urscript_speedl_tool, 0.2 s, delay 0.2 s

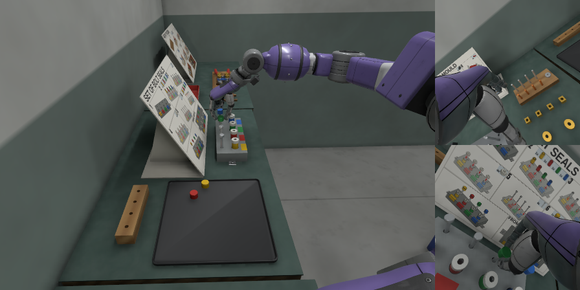R 7 428 859, -1 100 1, -100 -1 -2, 12, tips 16 28 124, 16 65 125, 6 45 63, -10 43 56. L 98 284 89, 0 100 0, 100 0 1, 96, tips 15 12 123, 21 -106 124, 4 -106 125, -13 -107 122. Base. Camera 516, -1 54 84, 100 1 0

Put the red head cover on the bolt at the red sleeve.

speedl(in_tool([0.149, 0.010, -0.069, 0.00, 0.00, -0.04]), a=5) # right
rq_move(201) # right
set_thumb([0.000, 0.000, 0.000]) # right
set_index([0.000, 0.005, 0.000]) # right
set_middle([0.000, -0.006, 0.025]) # right
set_ring([0.000, -0.008, 0.020]) # right
speedl(in_tool([0.000, 0.000, 0.000, 0.00, 0.00, 0.00]), a=5) # left
rq_move(0) # left
set_thumb([0.000, 0.000, 0.000]) # left
set_index([0.000, 0.000, 0.000]) # left
set_middle([0.000, 0.000, 0.000]) # left
set_ring([0.000, 0.000, 0.000]) # left
set_base([0.000, 0.000, 0.00])
